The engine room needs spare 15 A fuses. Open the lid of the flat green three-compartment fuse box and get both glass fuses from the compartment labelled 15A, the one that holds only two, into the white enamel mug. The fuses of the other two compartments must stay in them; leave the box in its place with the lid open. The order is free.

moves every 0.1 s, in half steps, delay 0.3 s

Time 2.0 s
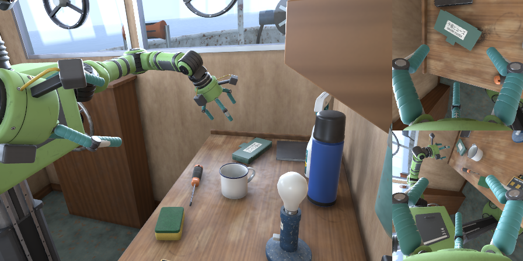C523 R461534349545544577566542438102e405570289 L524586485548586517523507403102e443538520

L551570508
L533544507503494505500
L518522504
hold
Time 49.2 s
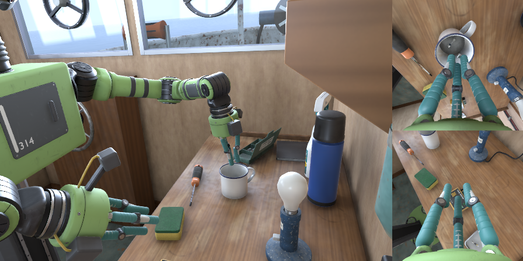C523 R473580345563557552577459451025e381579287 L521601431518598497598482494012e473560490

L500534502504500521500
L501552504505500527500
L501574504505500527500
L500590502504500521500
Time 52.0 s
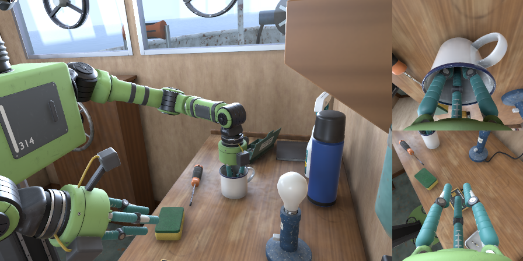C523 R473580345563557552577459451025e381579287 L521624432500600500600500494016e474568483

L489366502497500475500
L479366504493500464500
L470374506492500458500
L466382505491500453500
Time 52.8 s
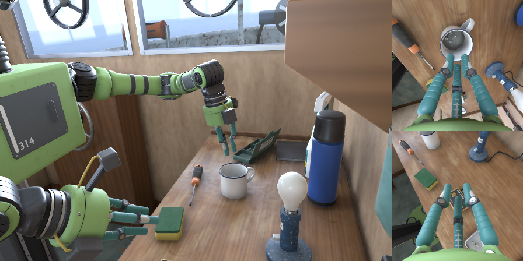C523 R473580345563557552577459451025e381579287 L518591432523597496597477494016e473556493

L498488502
L500496500
hold
hold
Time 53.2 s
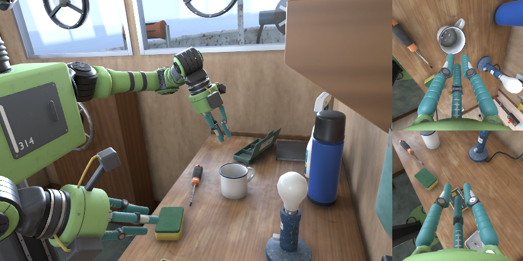C523 R473580345563557552577459451025e381579287 L515581433537593494593463495016e470553497

hold
hold
hold
hold
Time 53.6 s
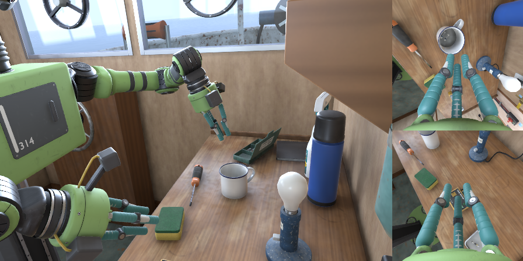C523 R473580345563557552577459451025e381579287 L515581433537593493593463495016e470553498

hold
hold
hold
hold
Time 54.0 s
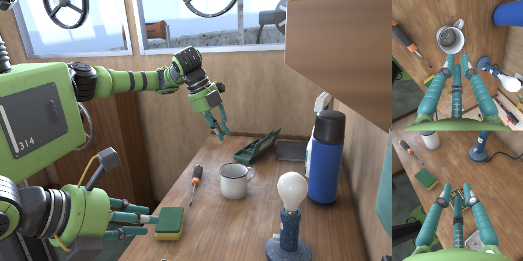C523 R473580345563557552577459451025e381579287 L515581433537593493593463495016e470553498

hold
hold
hold
hold
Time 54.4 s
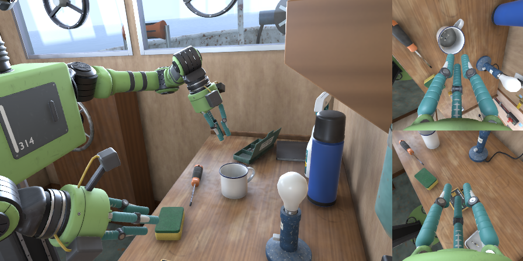C523 R473580345563557552577459451025e381579287 L515581433537593493593463495016e470553498

hold
hold
hold
hold
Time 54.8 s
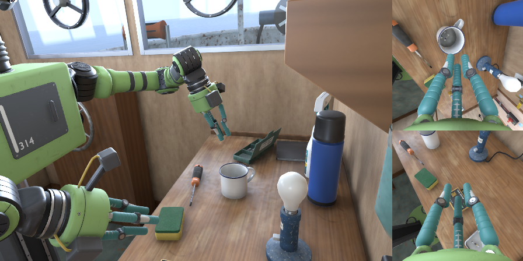C523 R473580345563557552577459451025e381579287 L515581433537593493593463495016e470553498

done
